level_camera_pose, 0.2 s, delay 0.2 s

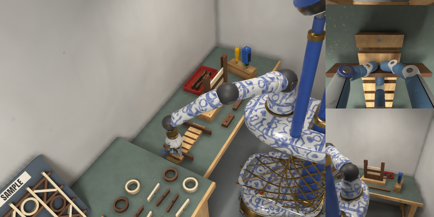R -129 1360 1065, 3 100 7, -44 -4 90, 11, tips 0 -13 146, 10 4 145, -14 8 146. Base. Camera 1395, -11 69 72, 99 15 0
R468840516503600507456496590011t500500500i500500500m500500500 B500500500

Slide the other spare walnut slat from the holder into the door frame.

R468837516503600507456495590000t500502499i497500499m506496497
